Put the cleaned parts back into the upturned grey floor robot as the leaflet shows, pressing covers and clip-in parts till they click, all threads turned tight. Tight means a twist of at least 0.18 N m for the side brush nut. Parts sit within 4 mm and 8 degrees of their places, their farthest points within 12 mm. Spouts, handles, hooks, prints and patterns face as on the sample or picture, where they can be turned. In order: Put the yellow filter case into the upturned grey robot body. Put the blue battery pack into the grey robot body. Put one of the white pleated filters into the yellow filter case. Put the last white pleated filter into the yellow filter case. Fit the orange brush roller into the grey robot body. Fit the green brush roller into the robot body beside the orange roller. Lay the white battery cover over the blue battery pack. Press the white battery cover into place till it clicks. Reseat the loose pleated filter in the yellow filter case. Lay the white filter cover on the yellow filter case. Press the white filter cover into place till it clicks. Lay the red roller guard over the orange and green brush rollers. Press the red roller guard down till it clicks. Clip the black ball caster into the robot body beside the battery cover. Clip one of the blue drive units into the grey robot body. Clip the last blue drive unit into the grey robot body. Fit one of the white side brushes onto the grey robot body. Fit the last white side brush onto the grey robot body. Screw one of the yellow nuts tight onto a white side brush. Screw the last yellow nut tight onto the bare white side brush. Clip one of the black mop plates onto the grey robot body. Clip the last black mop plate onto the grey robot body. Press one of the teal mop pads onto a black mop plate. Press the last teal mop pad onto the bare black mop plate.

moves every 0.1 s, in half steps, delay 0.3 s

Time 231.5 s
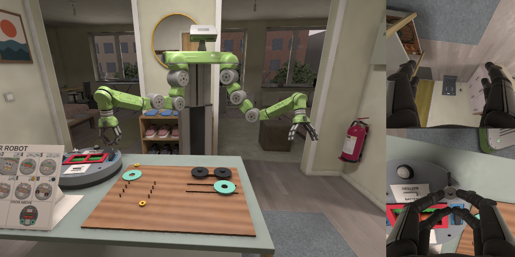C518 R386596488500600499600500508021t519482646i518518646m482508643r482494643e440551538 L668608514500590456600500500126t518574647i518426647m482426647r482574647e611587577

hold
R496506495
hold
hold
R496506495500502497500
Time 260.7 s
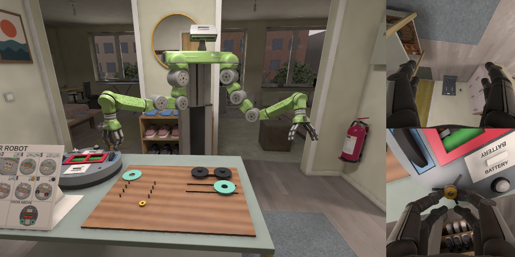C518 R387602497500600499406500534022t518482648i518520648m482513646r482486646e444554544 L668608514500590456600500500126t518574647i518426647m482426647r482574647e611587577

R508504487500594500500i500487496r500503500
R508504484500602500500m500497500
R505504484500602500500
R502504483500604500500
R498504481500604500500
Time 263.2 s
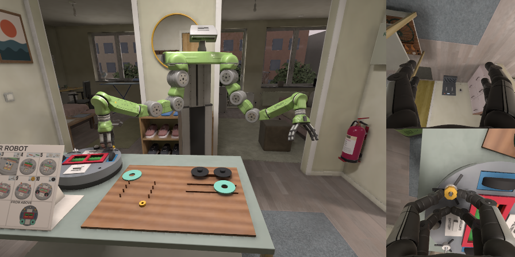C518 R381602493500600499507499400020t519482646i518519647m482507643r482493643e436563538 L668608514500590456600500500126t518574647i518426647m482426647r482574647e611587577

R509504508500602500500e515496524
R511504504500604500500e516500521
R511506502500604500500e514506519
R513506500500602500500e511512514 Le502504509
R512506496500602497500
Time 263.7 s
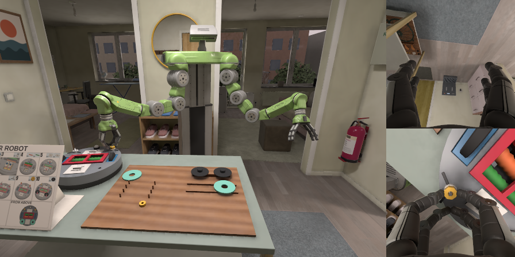C518 R383602497500600500422499437021t519482647i518519647m482507643r482493643e439564541 L668608514500590456600500500126t518574647i518426647m482426647r482574647e611587577

R509506496500580497500
R502506496500540500500
hold
hold
hold
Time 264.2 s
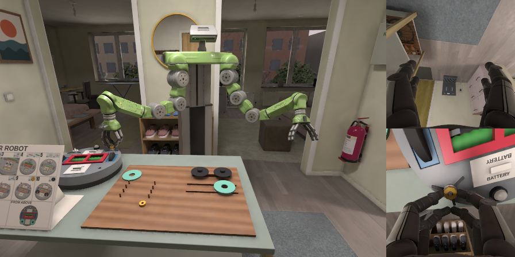C518 R387603497500600500403500522020t519482647i518518647m482507643r482493643e441568542 L668608514500590456600500500126t518574647i518426647m482426647r482574647e611587577

hold
Rt500505498i500493497m500499499r500501499
Rt500501500i500500501m500499500r500501500
Rt500499500i500501500m500501500r500499500
Rt500499500i500502500m500502500r500498500
Rt500498499i500502499m500503500r500497500
Rt500498499i500503499m500503500r500497500
Rt500496500i500504500m500510502r500490502
Rt500498500i500502500m500511502r500489502
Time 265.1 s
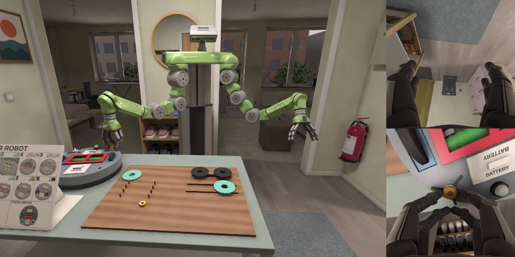C518 R387603497500600500404500526025t519479647i518520647m482508643r482492643e441568542 L668608514500590456600500500126t518574647i518426647m482426647r482574647e611587577

Rm500510502r500490502
Rt500501500m500507502r500494502
R494506495500476500500
R488506497500432500500r500498501
R482504496500402500500
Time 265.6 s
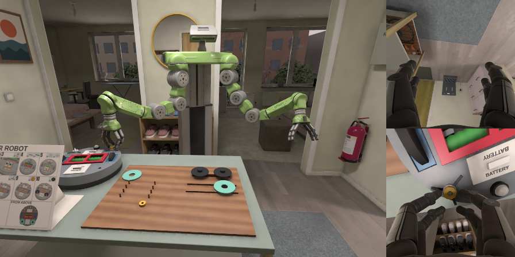C518 R387603497500600500404500527030t519476646i518523647m482520645r482480645e441568542 L668608514500590456600500500126t518574647i518426647m482426647r482574647e611587577

R481504494500394500500
R482506489500392500500
R485506486500392500500e499466508 Le499502508
R486504485501392502500
R488504481501392502500
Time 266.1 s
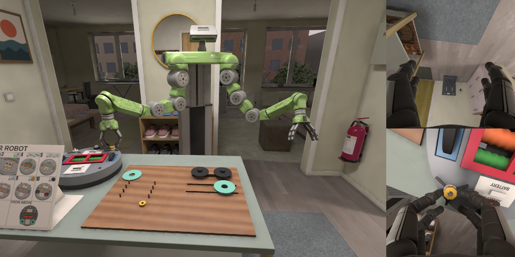C518 R383602497500600499411500455030t519477647i518523647m482522646r482478646e439565542 L668608514500590456600500500126t518574647i518426647m482426647r482574647e611587577

R491506482500392500500
R494504479500394500500
R497504480500392500500
R501506482500392500500e506472508 Le500504510
R504504482500392500500e510472510
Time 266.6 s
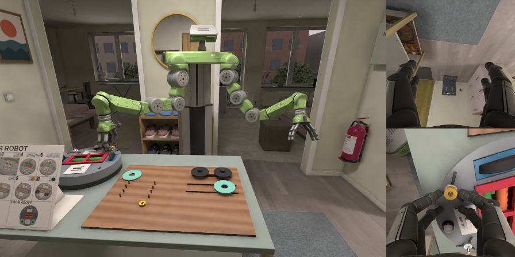C518 R381603493500600500492500400030t519477647i518523647m482522646r482478646e438558540 L668608514500590456600500500126t518574647i518426647m482426647r482574647e611587577

R510504483500394500500e510486510
R511506484500394500500e513494510 Le500504510
R512508489500392500500e512500513
R511504492500392500500e514502515
R512504493501392502500e515500516
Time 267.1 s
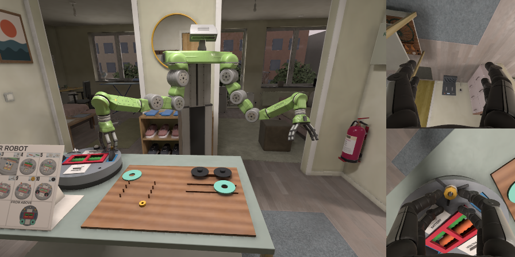C518 R383602489500600499580500440030t519477647i518523647m482522646r482478646e438552538 L668608514500590456600500500126t518574647i518426647m482426647r482574647e611587577

R513504498501392502500e517502520
R514504502502392499500e517500522
R511504504502392499500e517502522
R509506506500392500500e515504524
R507506510500392500500e516506525
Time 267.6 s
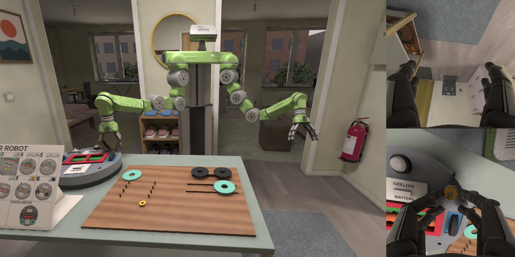C518 R387602489500600500593500537030t519477647i518523647m482522646r482478646e441553539 L668608514500590456600500500126t518574647i518426647m482426647r482574647e611587577

R504504512500392500500e514502525
R501504512502392499500e511500524
R497506512502392499500e510500523
R494506512500392500500e507502522
R491504512500392500500e507502522
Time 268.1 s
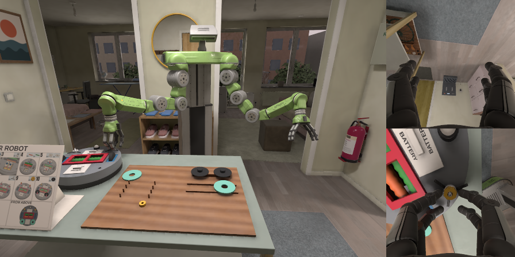C518 R390602492500600500518500598030t519477647i518523647m482522646r482478646e444555541 L668608514500590456600500500126t518574647i518426647m482426647r482574647e611587577

R493504508500416500500e506500518
R494504502500458500500e504496515
hold
R496506495
hold
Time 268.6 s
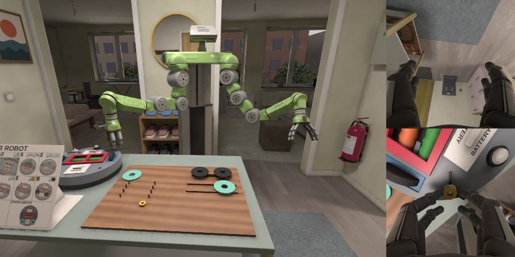C518 R389602496500600500435500576030t519477647i518523647m482522646r482478646e444556544 L668608514500590456600500500126t518574647i518426647m482426647r482574647e611588577

Rt500505500i500495500m500495500r500505500
Rt500511500i500489500m500490500r500511500
Rt500507500i500494500m500494500r500506500
Rt500506497i500490496m500491496r500509496
Rt500515492i500477489m500481490r500519490
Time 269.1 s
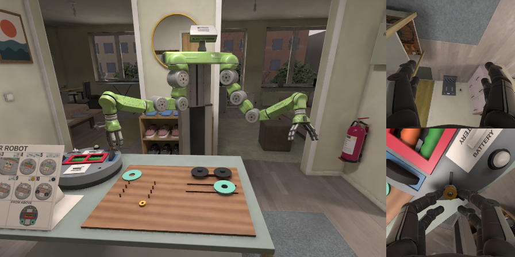C518 R389603496500600500434500575025t519480647i518521647m482520646r482480647e444556544 L668608514500590456600500500126t518574647i518426647m482426647r482574647e611588577

Rt500523487i500466481m500471483r500529483
R498504494500518500500i500468482m500478487r500522487
R502502489500552500500t500525488i500466482m500480489r500521489
R502502486500576500500
R501502484500584500500t500524489r500520489
